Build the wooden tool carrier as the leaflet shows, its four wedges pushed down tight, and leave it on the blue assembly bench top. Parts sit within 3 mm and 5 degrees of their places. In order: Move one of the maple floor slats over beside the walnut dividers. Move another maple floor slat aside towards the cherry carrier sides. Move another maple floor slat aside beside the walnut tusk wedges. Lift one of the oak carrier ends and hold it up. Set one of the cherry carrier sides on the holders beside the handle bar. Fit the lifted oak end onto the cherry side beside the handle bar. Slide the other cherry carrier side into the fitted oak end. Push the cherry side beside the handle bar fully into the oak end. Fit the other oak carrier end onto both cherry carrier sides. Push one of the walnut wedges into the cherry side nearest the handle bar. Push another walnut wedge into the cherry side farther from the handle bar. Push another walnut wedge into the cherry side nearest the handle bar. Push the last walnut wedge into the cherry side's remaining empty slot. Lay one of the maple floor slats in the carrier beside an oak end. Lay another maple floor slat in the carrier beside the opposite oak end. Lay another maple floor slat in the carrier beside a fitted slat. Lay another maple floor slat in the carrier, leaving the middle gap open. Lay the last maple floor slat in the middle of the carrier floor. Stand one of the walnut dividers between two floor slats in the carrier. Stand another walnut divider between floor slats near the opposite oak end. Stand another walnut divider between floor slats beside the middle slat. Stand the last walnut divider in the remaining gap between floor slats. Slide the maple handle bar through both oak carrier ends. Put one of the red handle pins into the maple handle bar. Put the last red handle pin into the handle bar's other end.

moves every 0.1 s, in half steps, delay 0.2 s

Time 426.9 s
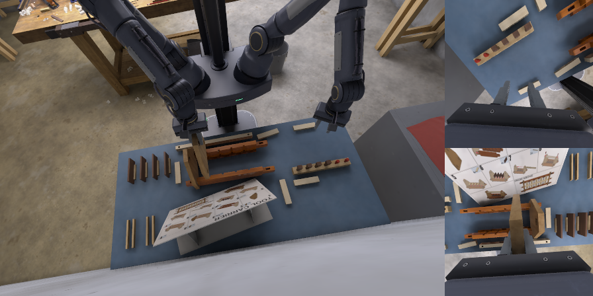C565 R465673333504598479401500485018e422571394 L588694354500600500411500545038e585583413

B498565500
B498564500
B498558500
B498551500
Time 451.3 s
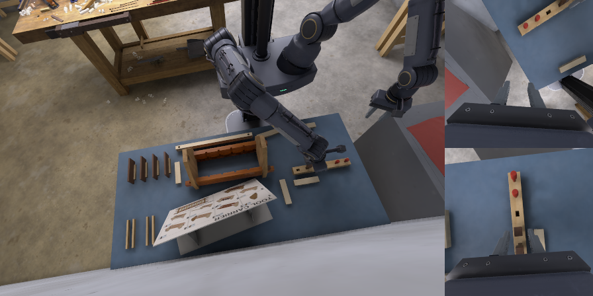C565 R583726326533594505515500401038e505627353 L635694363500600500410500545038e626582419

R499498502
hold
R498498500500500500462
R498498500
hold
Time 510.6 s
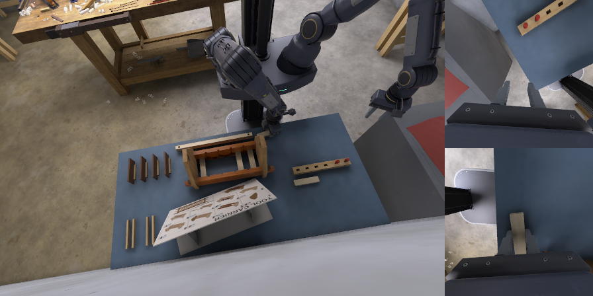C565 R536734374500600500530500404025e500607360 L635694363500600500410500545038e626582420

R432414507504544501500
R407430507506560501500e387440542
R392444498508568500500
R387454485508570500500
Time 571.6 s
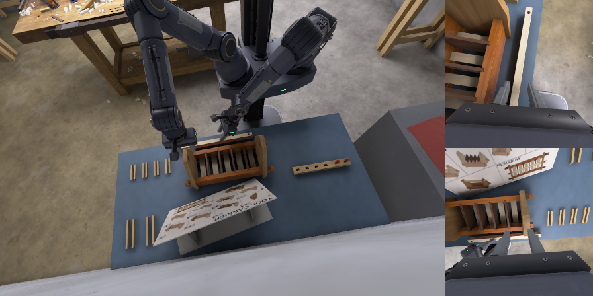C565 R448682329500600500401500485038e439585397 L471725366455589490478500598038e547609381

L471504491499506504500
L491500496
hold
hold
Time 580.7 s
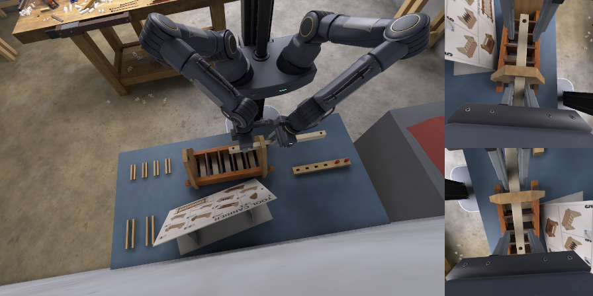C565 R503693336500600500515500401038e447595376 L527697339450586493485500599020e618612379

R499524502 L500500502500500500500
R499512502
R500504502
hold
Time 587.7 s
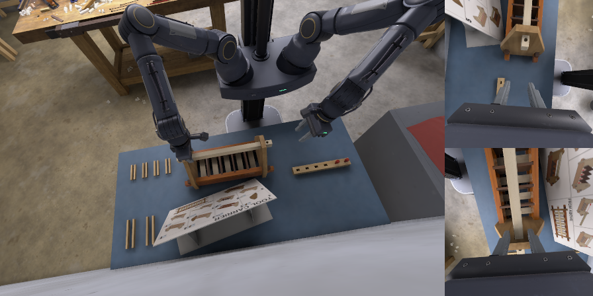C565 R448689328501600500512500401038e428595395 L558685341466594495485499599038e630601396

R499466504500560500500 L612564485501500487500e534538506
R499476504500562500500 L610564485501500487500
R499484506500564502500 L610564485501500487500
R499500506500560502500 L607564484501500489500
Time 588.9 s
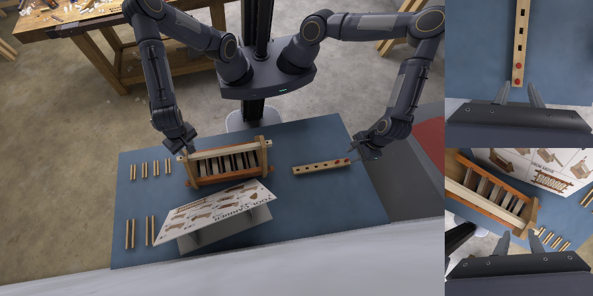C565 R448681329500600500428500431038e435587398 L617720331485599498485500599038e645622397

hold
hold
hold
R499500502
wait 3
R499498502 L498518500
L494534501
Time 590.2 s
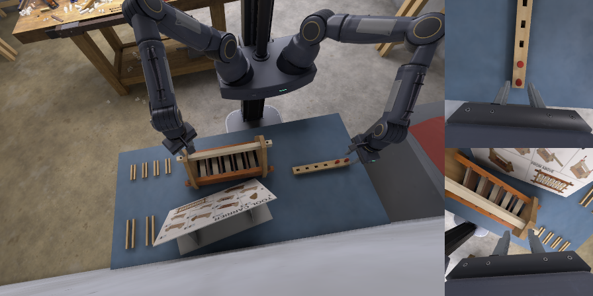C565 R448682329500600500428500431038e435587398 L617726331486599498486500599038e645626395

hold
hold
L499498502500500500462
hold
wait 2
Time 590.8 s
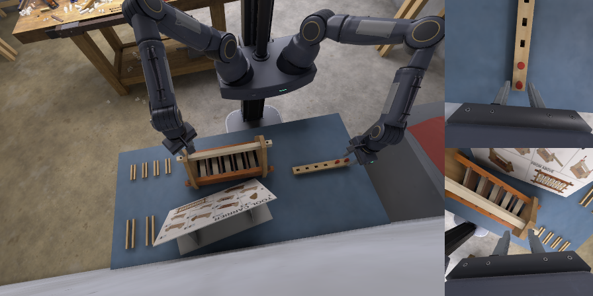C565 R448681329500600500428500431038e435587398 L617729331486599498485500599038e645627394

hold
hold
L500488502
L500466502
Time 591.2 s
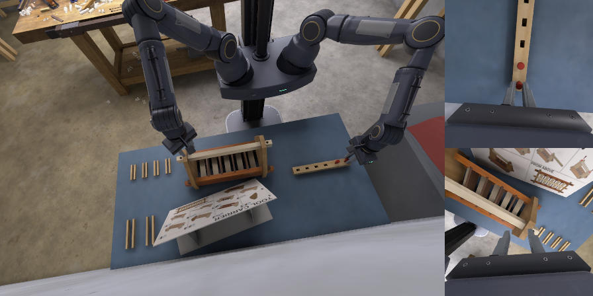C565 R448681329500600500428500431038e435587398 L617729331486599498485500599013e645627394

L494438501
L484414502
L458406506
L424408509e475444506
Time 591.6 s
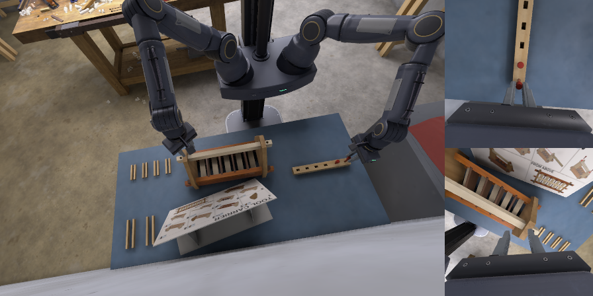C565 R448681329500600500428500431038e435587398 L616720331486599497485500599013e644620397

L398418513e466450496
L386424516e460454489
L386430516
L383430517
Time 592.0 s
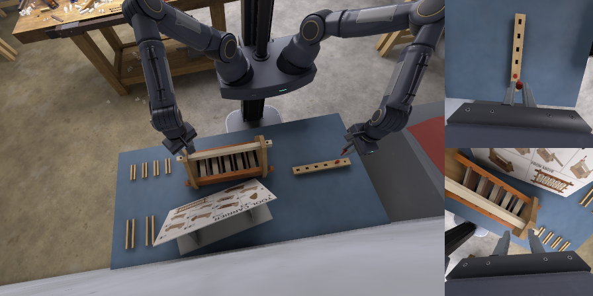C565 R448682329500600500428500431038e435587398 L600702333487599497485500599013e638608397

L383436519
L375438521
L377446518
L374456515e438488464
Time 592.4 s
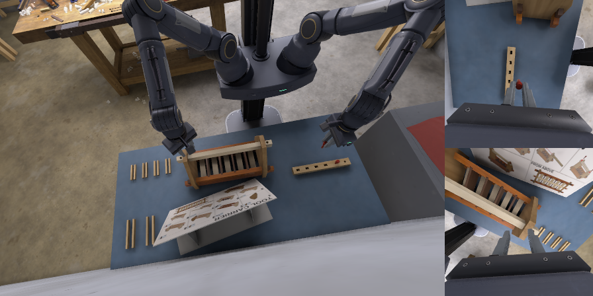C565 R448682329500600500428500431038e435587398 L575689336487599498485500599013e627599394

L371462511e432496457
L370470509500500500500e423500455
L380476507e422504460
L394484506e427508464
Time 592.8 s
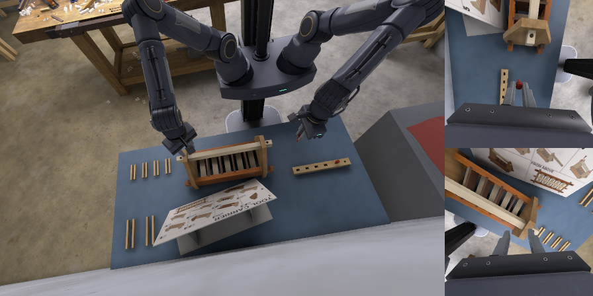C565 R448682329500600500428500431038e435587398 L552681339487599498485500599013e616597389

L420492503
L451502502
L478508501
hold
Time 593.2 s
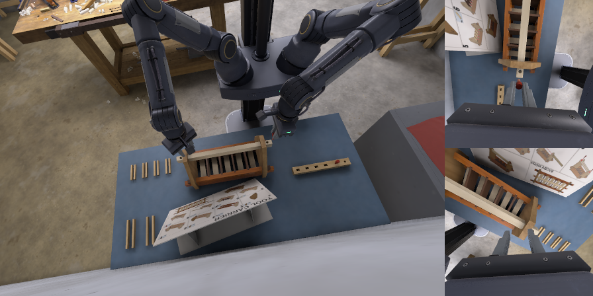C565 R447682329500600500428500431038e435587398 L530677340487599498485500599013e602598382

L500500502
hold
hold
hold
hold
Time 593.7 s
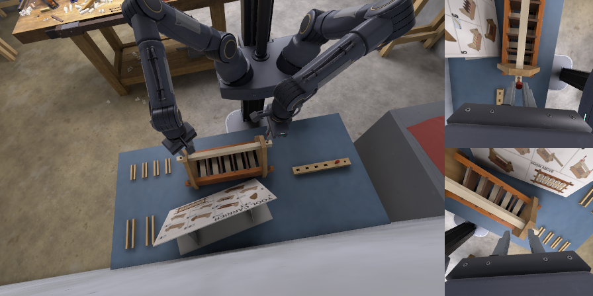C565 R447682329500600500428500431038e435587398 L527678340487599498485500599013e599599380

L504498501
hold
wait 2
L501508504
L501516504
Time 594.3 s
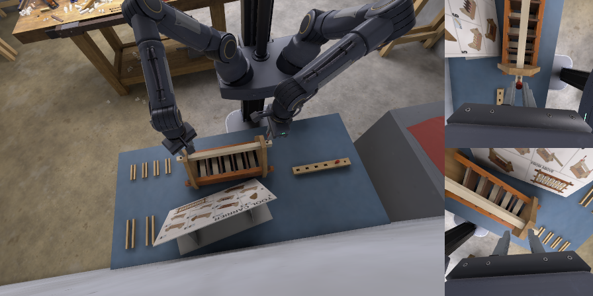C565 R447682329500600500428500431038e435587398 L527678339487599498485500599013e599599380

L503522503
L503520503
L500518502
L500514502
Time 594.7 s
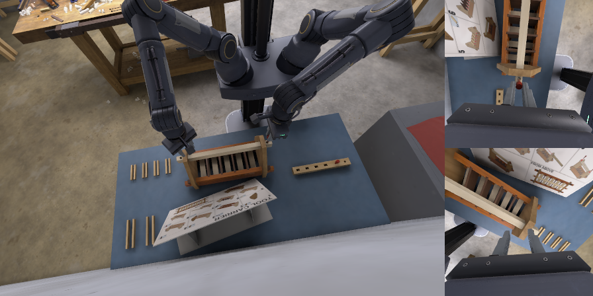C565 R447682329500600500428500431038e435587398 L527682339487599498485500599013e599600380

hold
L503512503
hold
hold
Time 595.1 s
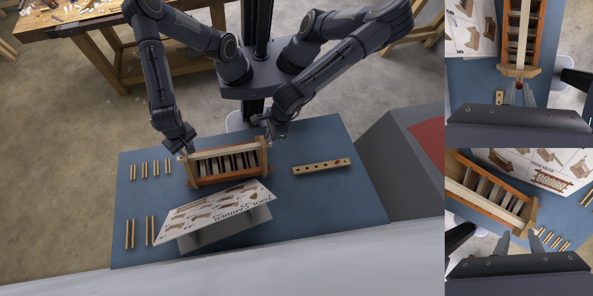C565 R448682329500600500428500431038e435587398 L527683339486599497485500599013e599600379

L503500503
L505488503
L505486503
L505490505
L505500505
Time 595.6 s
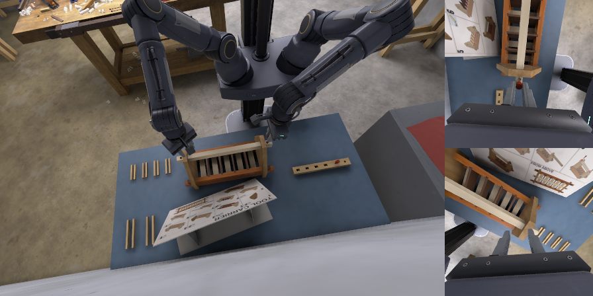C565 R447682329500600500428500431038e435587398 L527681339487599498485500599013e599600380

L504506501
L502512501
L500516502
L501512504
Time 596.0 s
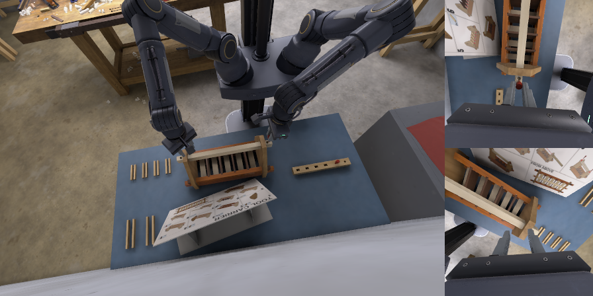C565 R447682329500600500428500431038e435587398 L528682340487599498485500599013e599600380

L503512503
hold
hold
L499500502
L497490503
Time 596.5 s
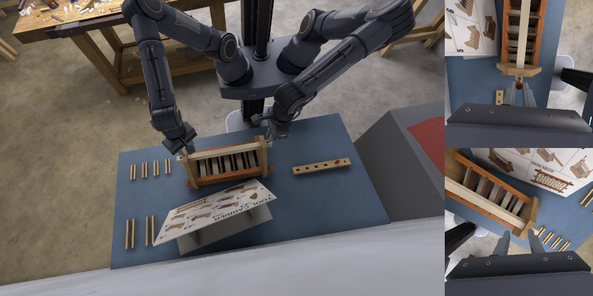C565 R448682329500600500428500431038e435587398 L528683340486599497485500599013e600600380

L494486501
L496490501
L499500502
L500506502
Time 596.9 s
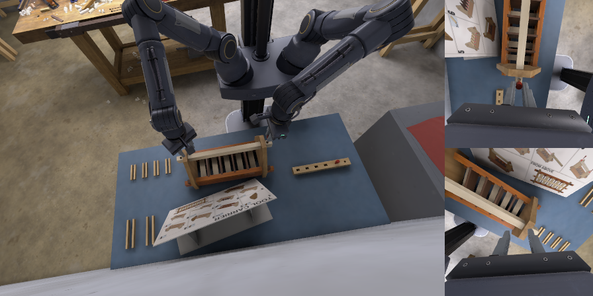C565 R447682329500600500428500431038e435587398 L527681339487599498485500599013e599600380

L500512502
L502518501
L503514503
hold
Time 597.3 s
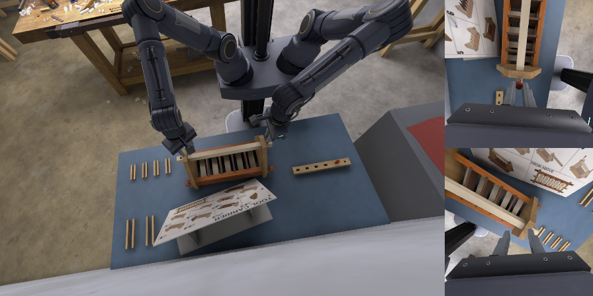C565 R447682329500600500428500431038e435587398 L526683339487599498485500599013e598600379

hold
hold
L505514503e502512491
L507528502e503518489
L507534502e501518487
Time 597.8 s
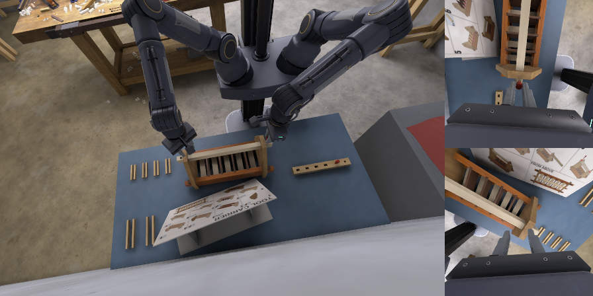C565 R447682329500600500428500431038e435587398 L526684339487599498485500599013e598601379

L505526503
L503514503
hold
hold
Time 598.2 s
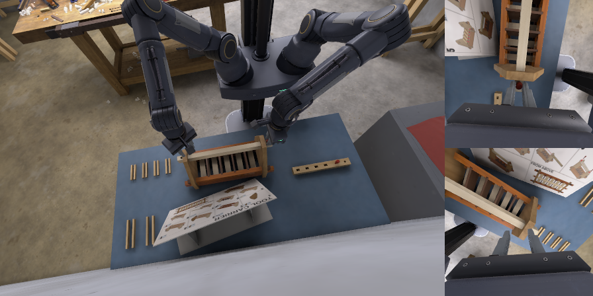C565 R448681329500600500428500431038e435587398 L527691339486599498485500599013e599604377

hold
L503500503500502500524
hold
hold
L500498502
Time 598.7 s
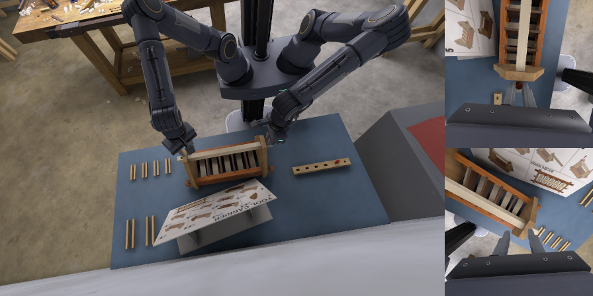C565 R447682329500600500428500431038e435587398 L527691340486599498485500599013e599604377

hold
hold
R515500501500498500500 L503486503
R536500495500494500500 L507464502
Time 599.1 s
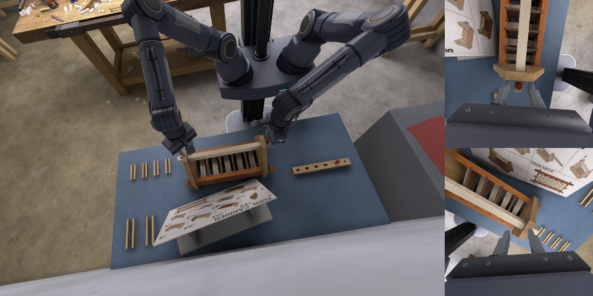C565 R447682329500600500428500431038e435587398 L527691340486599498485500599037e599604377

R569502487500490498500 L526448506500492498500
R602504481498484499500e512518458 L557444513500480498500
R626508477498480499500 L590458523501470496500
R636508475498478499500 L616478529503462495500
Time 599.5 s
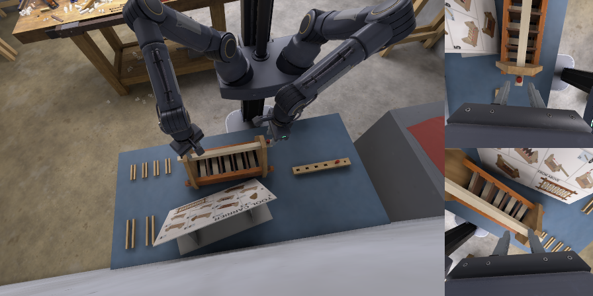C565 R457682327501600500431500427038e436588395 L531684340487599497482500598037e600601379

R642508475497476497500 L636494532502458493500e569462571
R643510479497476497500 L641504535503458495500e568470574
R641512486497476497500 L639512536503462495500e559474574
R642516490497476497500 L639518536503466495500e551478574
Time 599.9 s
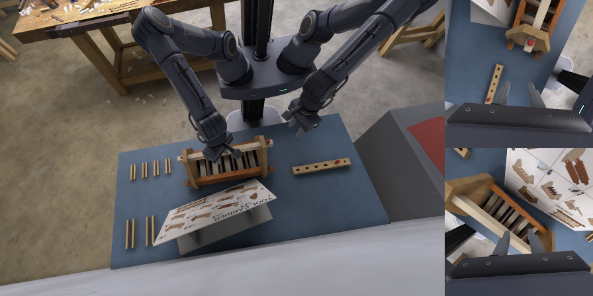C565 R485684321502600499444500417038e442592383 L555680345492600495456501590037e613591393

R636516493497476497500 L634520535503470495500e543484568
R639518496499476496500 L634522535503470497500
R643520502499476494500 L637524536503470497500
R639522505499476494500 L636526534503472497500
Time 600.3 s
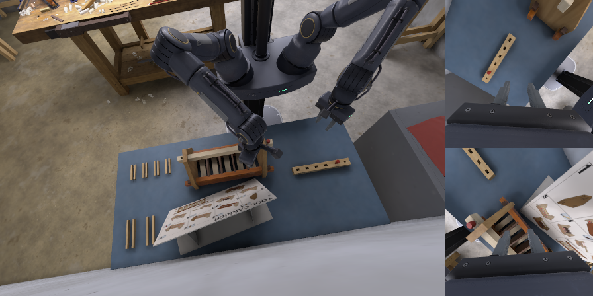C565 R517688318505600498461500408038e459600366 L586684353496600496434500575037e626586412

R638526507497476497500e587546454 L636526534503472497500
R634530510497476497500 L631526531503470497500
R633536514499476496500 L624524527503470495500
R630542517499476494500 L611522524505472497500
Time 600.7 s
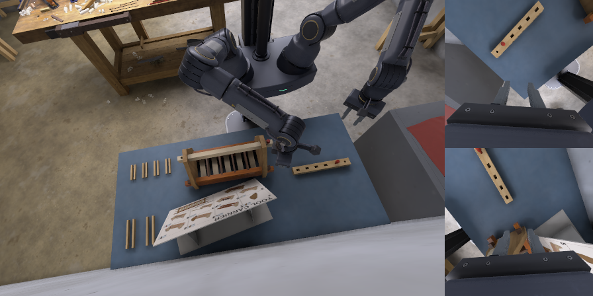C565 R546694319508600498478500403038e477609357 L615690359498600498420500559037e632585422

R628548520499476494500 L587516518503478497500
R625552521499476496500 L556510511501486498500e516514506
R621558524499476496500 L528504505500492498500
R620562526499476496500 L511500503
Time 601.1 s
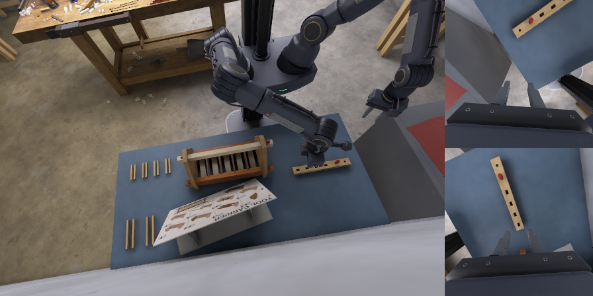C565 R570702322510599500493501400038e493617353 L632694363499600500411499547037e634586424

R611562526499478494500
R594554522499482496500e584576524
R575544519499486496500
R550530512499490496500
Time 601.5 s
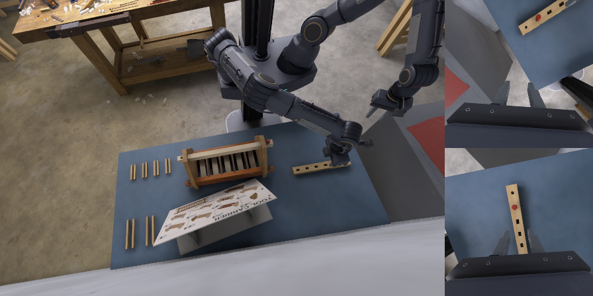C565 R594715327512599502509501400038e516632355 L635694363500600500410500544037e636587425

R524514506
R509504502500498498500
hold
hold
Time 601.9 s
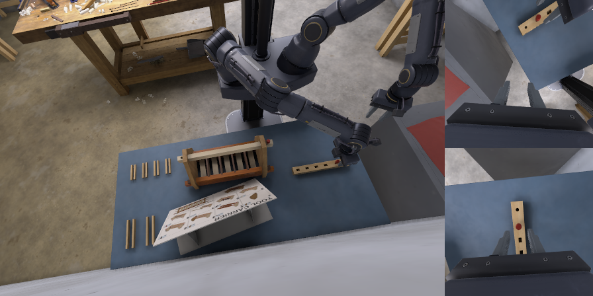C565 R604721329514599502515500401038e527642360 L635694363500600500410500544037e636587425

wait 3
R496496501 L494498501
R494496501
L494498501
hold
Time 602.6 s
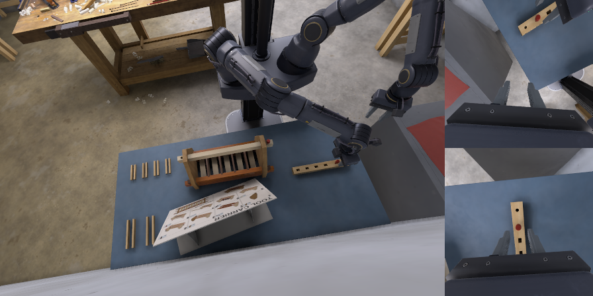C565 R604721329514599502515500401038e527642360 L635694363500600500410500544037e636587425

hold
R501516504
R503534503
R505540503
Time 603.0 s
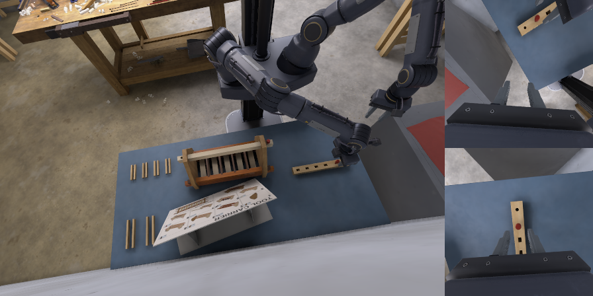C565 R604721329514599502515500401038e527642359 L635694363500600500410500544037e636587425

R503530503
R500516502
hold
R498498500
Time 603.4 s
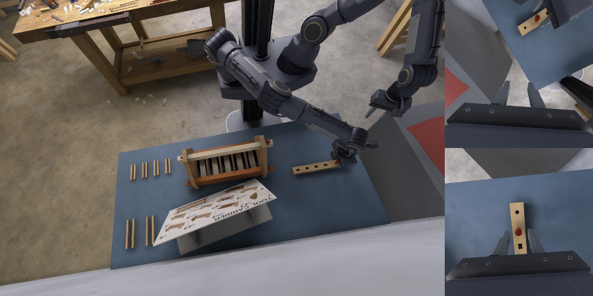C565 R605729329514599503515500401038e529647361 L635694363500600500410500544037e636587425

hold
R499498502500500500462
hold
hold
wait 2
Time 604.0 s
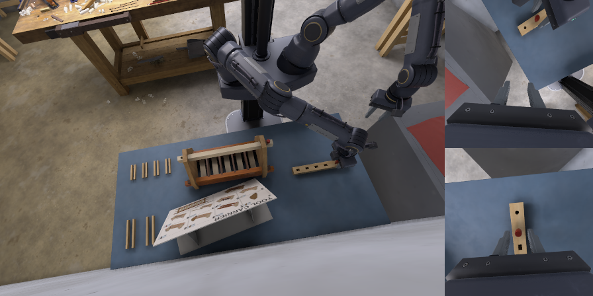C565 R605729329514599503515500401033e530647361 L635694363500600500410500544037e636587425

hold
R496494501
R496476501
R492456500
